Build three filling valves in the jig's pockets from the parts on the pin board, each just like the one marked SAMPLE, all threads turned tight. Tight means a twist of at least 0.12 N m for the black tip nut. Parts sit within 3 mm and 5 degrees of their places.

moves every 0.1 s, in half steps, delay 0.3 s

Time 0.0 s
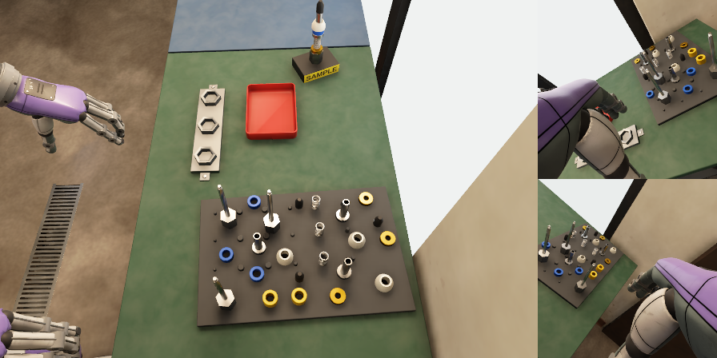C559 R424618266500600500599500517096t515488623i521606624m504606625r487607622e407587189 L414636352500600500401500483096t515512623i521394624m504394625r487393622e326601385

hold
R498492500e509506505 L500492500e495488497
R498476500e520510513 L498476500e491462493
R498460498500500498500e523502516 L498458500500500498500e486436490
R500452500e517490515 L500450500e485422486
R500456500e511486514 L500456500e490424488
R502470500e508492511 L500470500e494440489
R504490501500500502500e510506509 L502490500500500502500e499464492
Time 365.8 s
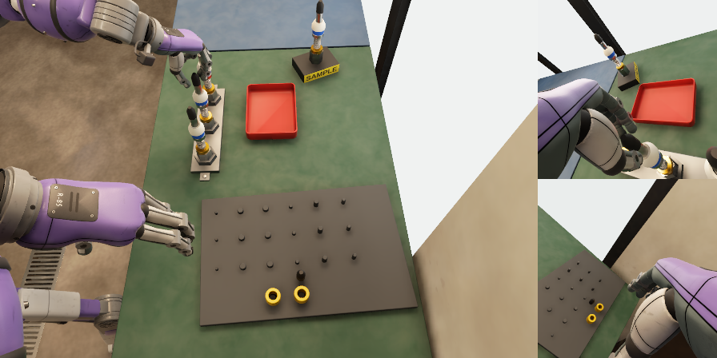C559 R456607294500600500598500518096t515488623i521606624m504606625r487607622e446586221 L453655408500600499429500430024t515472625i524434625m506433625r490460564e361607415

L502502500500390502500e596476466
L500500500500388502500
Re500500498 L500500500500390502500e584480457
L500502500498392502500e575474453
L502498500500412500500
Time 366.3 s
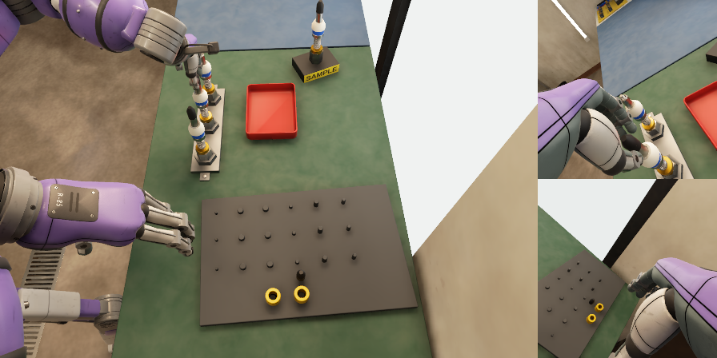C559 R456607294500600500598500518096t515488623i521606624m504606625r487607622e446586221 L454655408501600500520500402024t515472625i524434625m506434625r490460566e385599409

L502498500500456500500
hold
L498500500500500500500
hold
hold
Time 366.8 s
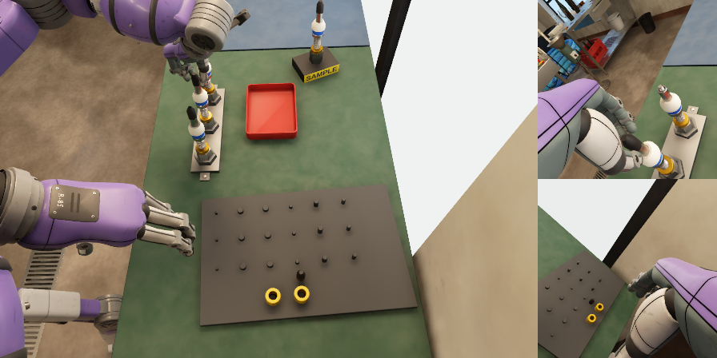C559 R456607294500600500598500518096t515488623i521606624m504606625r487607622e446586221 L454655408500600500578500437024t515472625i524434625m507434625r490460566e401596400

Lt500494499i500503500m500505500
hold
L500500502t500495500i500503501m500505500
Lt500497500i500504500m500505500
Lt500502500i500504500m500505500
Li500506500m499500500
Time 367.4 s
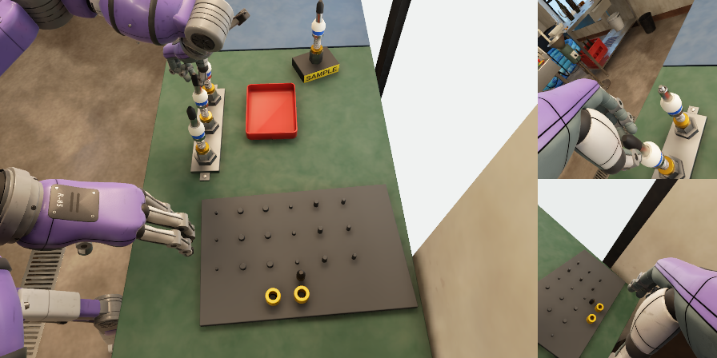C559 R456607294500600500598500518096t515488623i521606624m504606625r487607622e446586221 L454655408500600500578500437017t515468624i524436625m507437625r490460566e401596400

Lm500499500
hold
Lt500495499i499501499m500504499
Lt500493498i499502498m500505498r500500497
L502500498500504500500t500494499m500504499e500494498
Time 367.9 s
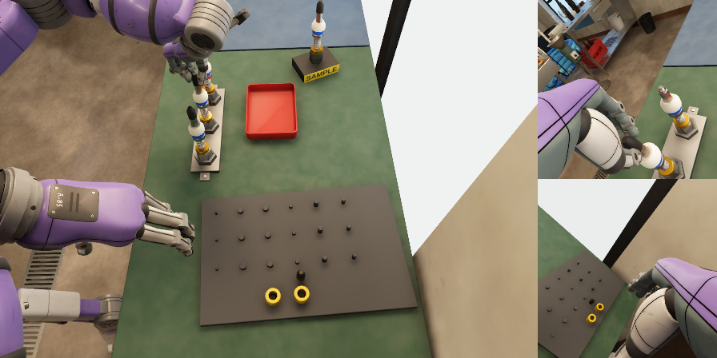C559 R456607294500600500598500518096t515488623i521606624m504606625r487607622e446586221 L454655409500600500578500437014t515470624i524441626m506440626r490460566e401596400

L502500498500512500500i500503499r500500497e494492501
L500500498500536500500t501494499i500504499m500504499r500500497
L498500500500570500500t500493498
L498500500500594500500i499504499r500500497e442490530
L498500500500602500500t499492498m499504498r500500497
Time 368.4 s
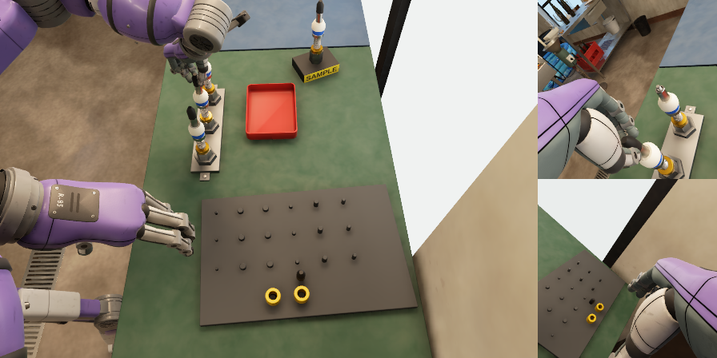C559 R456607294500600500598500518096t515488623i521606624m504606625r487607622e446586221 L454655408500600500574500432012t515468624i524441625m507442625r490459563e400595400

L500500498500604500500t499491498i499505499m499505498
L500500498500604500500t499490497i499505498r500499497
L498500500500604500500
L498500500500602500500m500505497
L498500500500604500500m500506497r500499499
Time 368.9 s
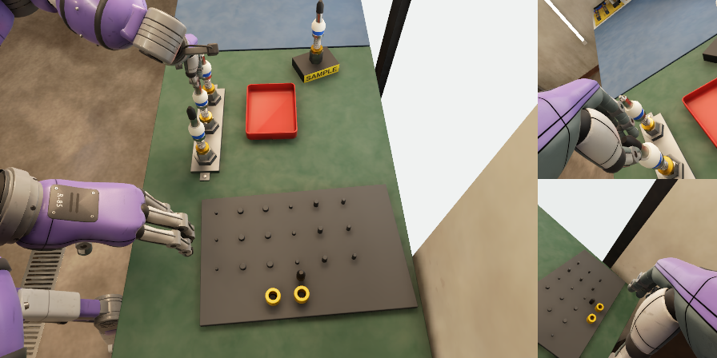C559 R456607294500600500598500518096t515488623i521606624m504606625r487607622e446586221 L454655408500600500497500400010t516467624i524442625m506442625r490459558e385595408

L498500500500604500500
L498500502498602498500
L498500502498598498500
L498500502500596500500
L500500502500596500500
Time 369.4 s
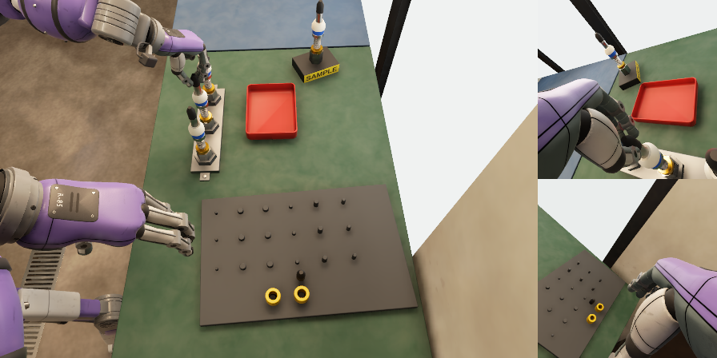C559 R456607294500600500598500518096t515488623i521606624m504606625r487607622e446586221 L453655408499600501417500444010t516467624i524442625m506442625r490458556e362606415

L500500502500596500500
L500500502500596500500
L500500502500590498500
L500498500498556498500
hold
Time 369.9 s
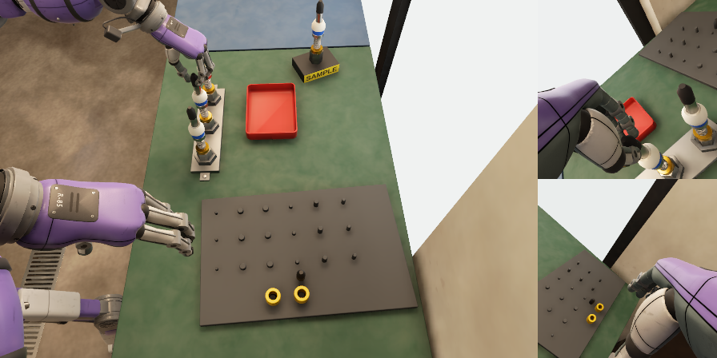C559 R456607294500600500598500518096t515488623i521606624m504606625r487607622e446586221 L453655408499600500404499527010t516467624i524442625m506442625r490458556e356610415

L500498500500504500500t497493498i499504499m500505498r500499500
Lt497494498i499503499m500504498
Lt497493498
L500500498t498496499i500502499m500503499
L500500498500494500500t500499500i500501500m500501500
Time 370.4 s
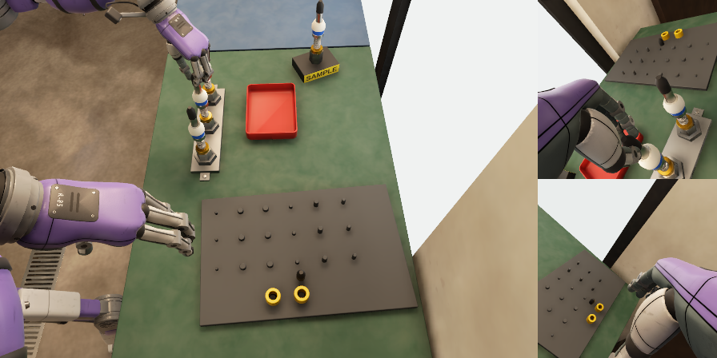C559 R456607294500600500598500518096t515488623i521606624m504606625r487607622e446586221 L453655409500600499418501557010t516467624i524442625m506442625r490457556e362608415

L498500498500484500500t500501500i500499500m500499500
L498500500500462500500t500501500m500499500
L500500500500440502500t500502500i500498500m500498500
L500500498500424500500t500502500i500497500m500498500
L500498498500422498500t500504500i500496500m500496500
L500498500500450498500t500502500m500496499
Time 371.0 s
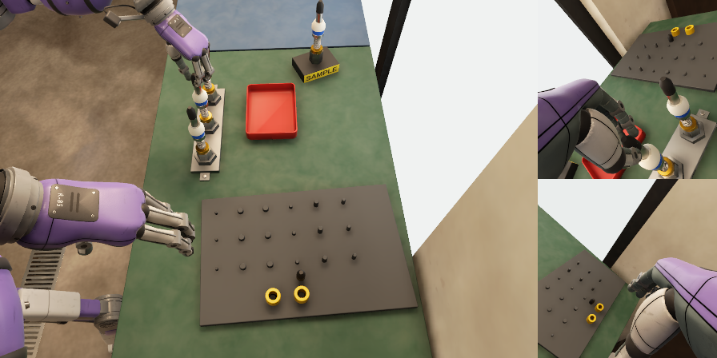C559 R456607294500600500598500518096t515488623i521606624m504606625r487607622e446586221 L453655409500600500411500545013t516469624i524440625m506441626r490457556e360609415

L502500500i500498500m500497499
Li500498500m500497500r500501502
Li500498500r500502505
Lt499496500i500503500m501503500r500503510
L498500502t499495500i500504500m501505500r500502508
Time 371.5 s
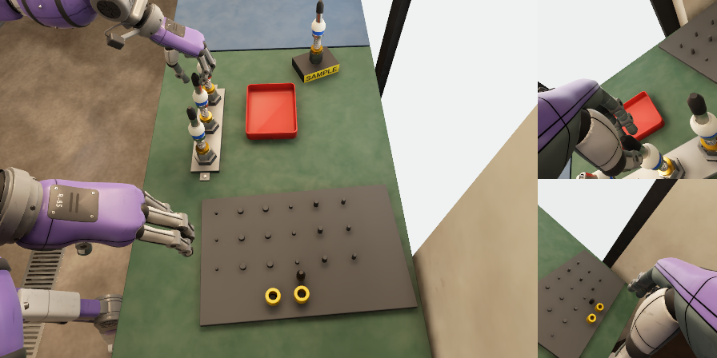C559 R456607294500600500598500518096t515488623i521606624m504606625r487607622e446586221 L453655408500600500400500498021t516472624i524436625m506436625r490457556e355611415

Li500504500
Lt500496500i500505500m500505500
Lt500496500m500501500
Lt500501500i500505500
Lt501493498i499503499m499504498r500500499
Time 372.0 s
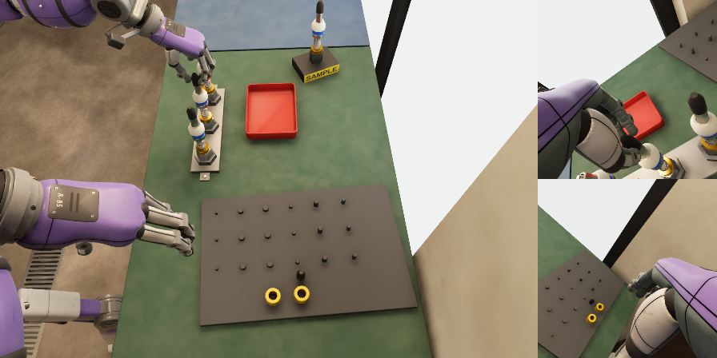C559 R456607294500600500598500518096t515488623i521606624m504606625r487607622e446586221 L453655409500600500400500498015t515468624i524439625m507438625r490460566e355611415

Lt502482494i498507497m499510496r500500497
Lt502478492i498508496m499511495
L500500500500508500500r500500497
L500500500500516500500i498509497r500500497
L500500500500520500500m500511496
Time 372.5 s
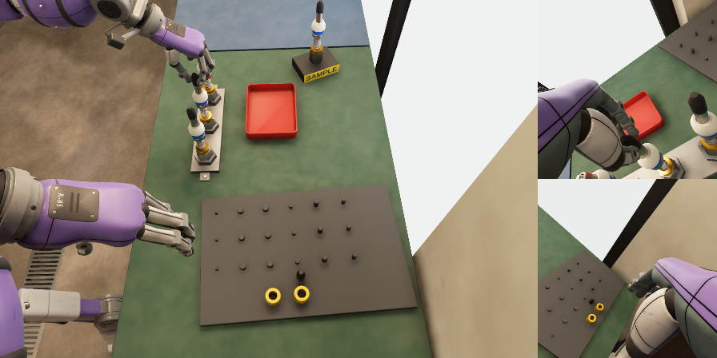C559 R456607294500600500598500518096t515488623i521606624m504606625r487607622e446586221 L453655409500600500400500498010t515465624i524442625m506440625r490460564e355611415

L500500500500522500500i498510497r500500497
L500500500500522500500
L500500500500522500500t500481493m500510496r500499497
L500500500500520500500
L500500500500518500500
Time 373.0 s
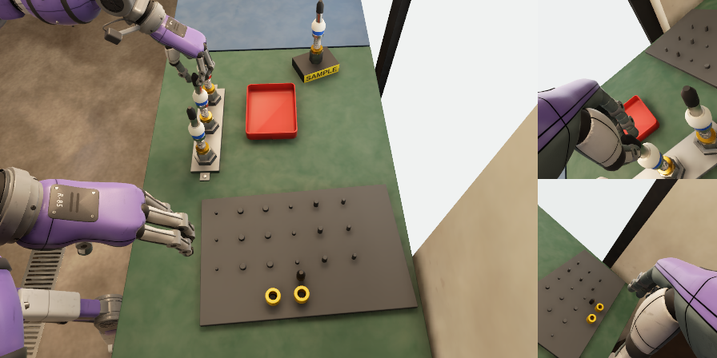C559 R456607294500600500598500518096t515488623i521606624m504606625r487607622e446586221 L453655409500600500401500514009t517465624i524441625m506441625r490460560e355611415

L500500500500516500500t499479492i498511496m499510495r500499498
L500500500500516500500t499476490i498512495m499511494
L500500500500516502500t499474489i497513495m499513494r500499499
L500500500500516502500t499472488i497514495r500499499
L500500500500516500500m500513494
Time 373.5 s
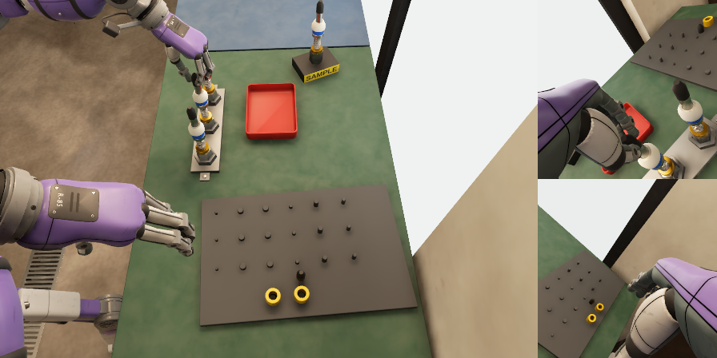C559 R456607294500600500598500518096t515488623i521606624m504606625r487607622e446586221 L453655409501600500405501530009t517465624i524442625m506441625r490458557e357610415

L500500500500514500500i497514494e506492501
L500500500500514500500
L500500500500514500500
L498500500500512500500
L500500500500510500500t498473487i498514494
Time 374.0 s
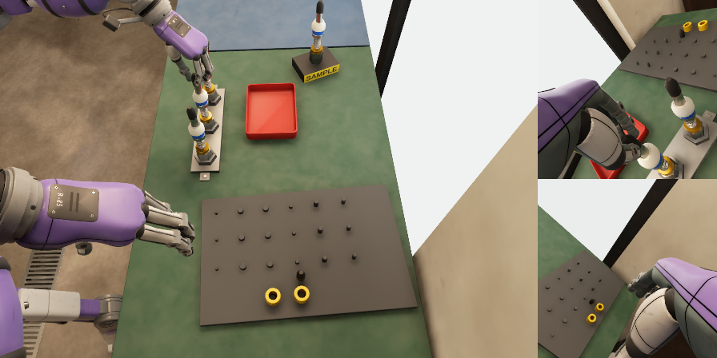C559 R456607295500600500598500518096t515488623i521606624m504606625r487607622e446586221 L453655409500600500409500543008t517465624i524442625m506441625r490457555e359609415

L500500500500510500500
L500500500500510502500
L500500500500510502500
L500500500500510500500t497473488
L498500500500508500500
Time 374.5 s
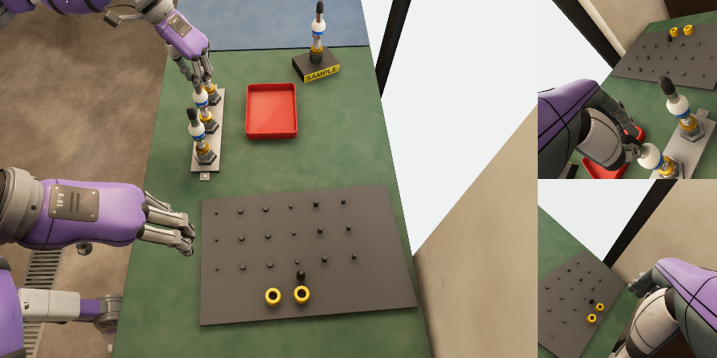C559 R456607294500600500598500518096t515488623i521606624m504606625r487607622e446586221 L453655409500600500414500551008t517464624i524442625m506441625r490457555e361608415

hold
hold
L500500500t497474489i497512495m499513494
L500500500500496500500t498487496i499506498m500506498
L500500500500488500500t500501500i501500500m501500500
L500500500500466500500i500499500m500499500
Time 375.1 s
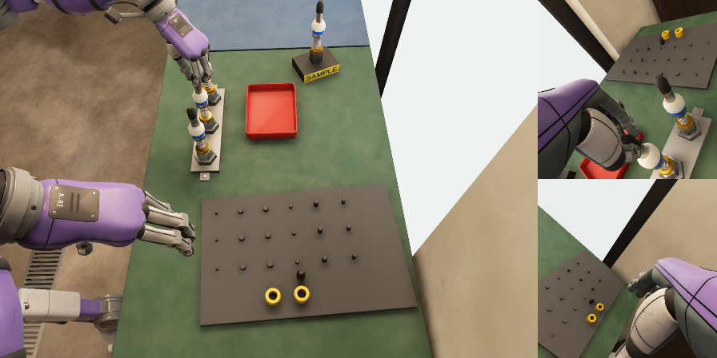C559 R456607294500600500598500518096t515488623i521606624m504606625r487607622e446586221 L453655409500600500417500556008t517465624i524442625m506441625r490457555e362608415

L500500500500444500500t500501500i500498500m500498500
L498500498500430500500t500501500i499498500m500498500
L500500498500432500500t500503500i500497500m500497500
L502500500500454498500t499505500i500494500m500495500r500502504
L502500500500482498500i500495500m500496499r500503506
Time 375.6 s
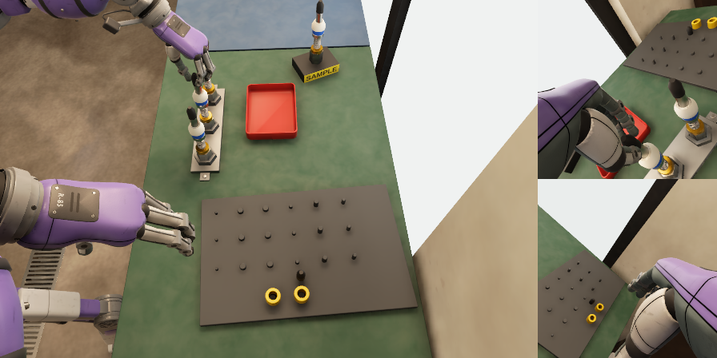C559 R456607294500600500598500518096t515488623i521606624m504606625r487607622e446586221 L453655409500600500405500530013t517467624i524439625m506438626r490457555e358609415

Lr500502508
Lm500500499
Lt499497500i500503500m500503500r500500505
Lt499495500i500505500m500504500
Li500505500m500504501
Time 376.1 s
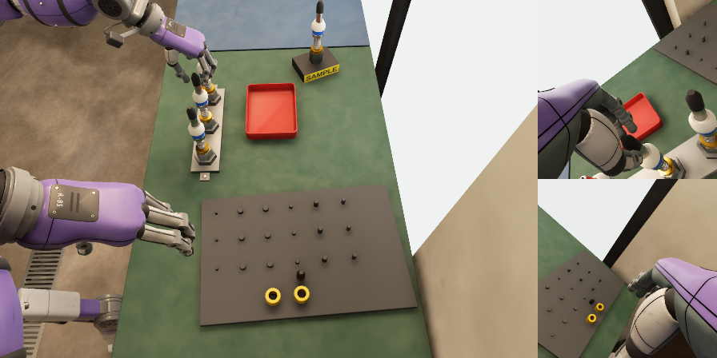C559 R456607294500600500598500518096t515488623i521606624m504606625r487607622e446586221 L453655409501600500400501503023t516472624i524434625m506433625r490460562e355610415

L498500502t500496500i500505500m500504500
Lt500496500i500505500m500505500
L500500500t500498500i500506500m500505500
Lt501494498i499503499m500503499
L500500500500500502500t502483494i498507497m499507496r500500497
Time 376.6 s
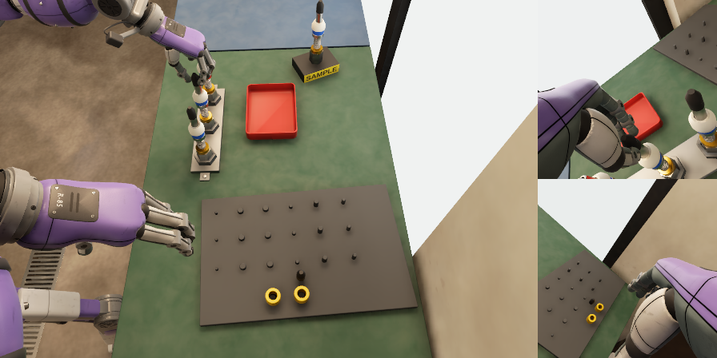C559 R456607294500600500598500518096t515488623i521606624m504606625r487607622e446586221 L453655409501600500400501504013t515467624i524439626m506438625r490460566e355610415

Lt503472488i497511494m499511493
L500500500t503472487i497513494m499513493r500500497
Lt503472488i497514495m500513494r500500497
L500498500500508500500t504473488r500500497
L500498500500514500500i497515494r500500497
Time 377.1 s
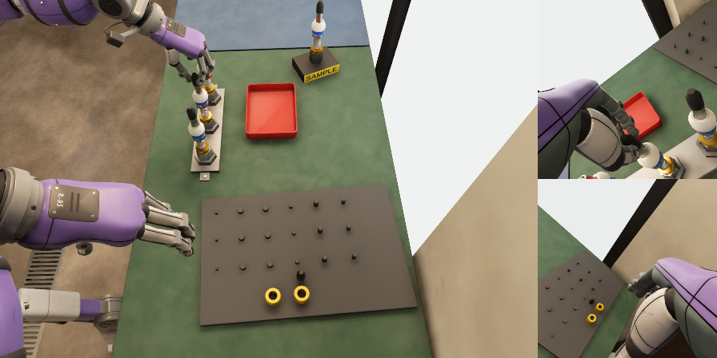C559 R456607294500600500598500518096t515488623i521606624m504606625r487607622e446586221 L453655409500600500400500504009t515464624i524441625m506440625r490460564e355610415

L500498500500518500500i497515494m499514494r500499497
L500498500500520500500
L500498500500520500500t502473488m499513494r500499497
L500498500500518500500
L500500500500518500500
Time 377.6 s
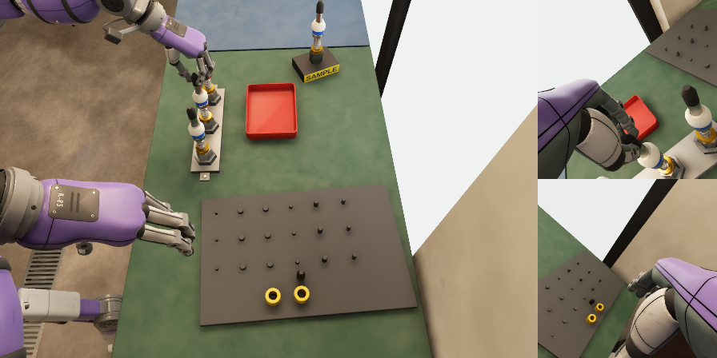C559 R456607295500600500598500518096t515488623i521606624m504606625r487607622e446586221 L453655409500600500401500516008t516465624i524441625m506441625r490459559e355610415

L500500500500518500500r500499499
L500500500500516500500
L498500500500514500500
L498500498500514500500
L500498500500516500500t498473488m499511495r500499500
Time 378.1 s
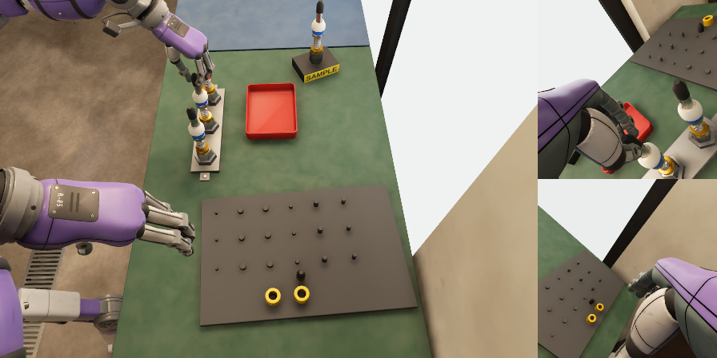C559 R456607294500600500598500518096t515488623i521606624m504606625r487607622e446586221 L453655409500600500405500530008t518465624i524441625m506442625r490458556e357610415

L500500500500514500500
L500500500500512500500
L498500500500512502500
L500500500500512502500t496474488
L500500500500512500500
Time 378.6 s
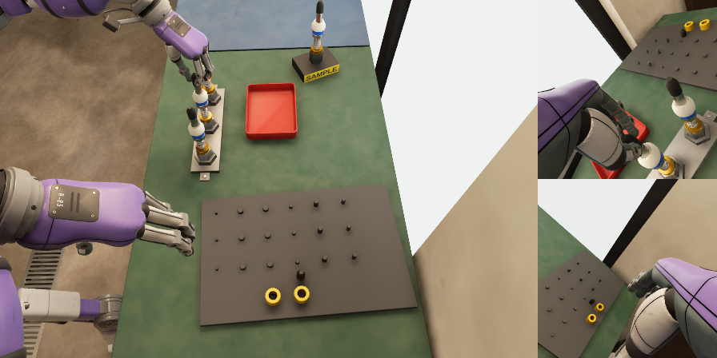C559 R456607294500600500598500518096t515488623i521606624m504606625r487607622e446586221 L453655409501600500409500541008t518464624i524441625m505442625r490457556e359610415

L500500498500512500500
L498500498500510500500
L500498500500510500500t494475489
L500500500500508500500
L500500500500508502500
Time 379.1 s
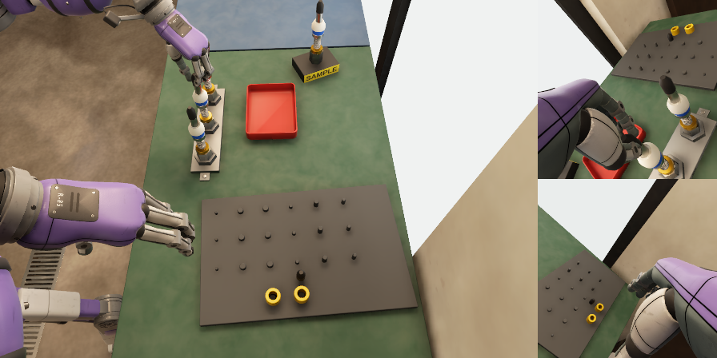C559 R456607295500600500598500518096t515488623i521606624m504606625r487607622e446586221 L453655409500600500414500551007t519464624i524441625m505442625r490457556e360609415

L498500500498508502500
Lt493475488
L500500498500504500500
hold
Lt492475488
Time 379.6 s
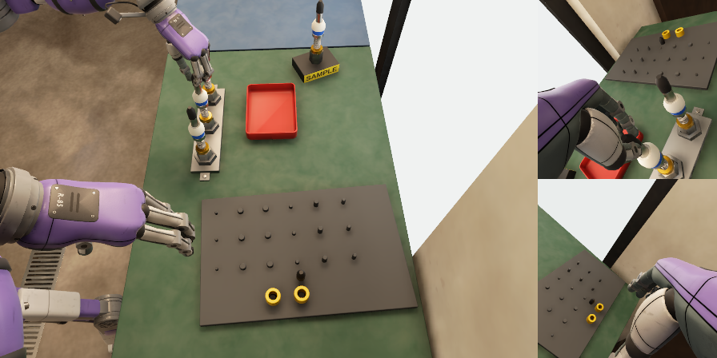C559 R456607294500600500598500518096t515488623i521606624m504606625r487607622e446586221 L453655409500600500417500556007t519464624i524441625m505442625r490457556e362609415

hold
L500500500500500500500t495481493i498512496m500508496
L500500500500494500500t498493498i499504499m500503499
L500498500500486500500t500501500i500499500m500499500
L500500500500466500500t500501500i500498500
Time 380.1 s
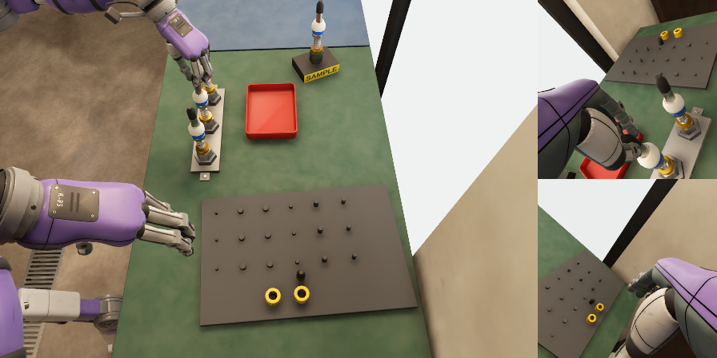C559 R456607295500600500598500518096t515488623i521606624m504606625r487607622e446586221 L453655409500600500418500557007t518464624i524441625m505442625r490457556e362609415

L500500500500446500500t500501500i500498500m500498500
L500500498500436500500t500502500i500498500m500498500
L500500498500442500500t500505500i499495500m500495500r500501501
L500498500500462500500t498506500m501494500r500501505
Lr500503506
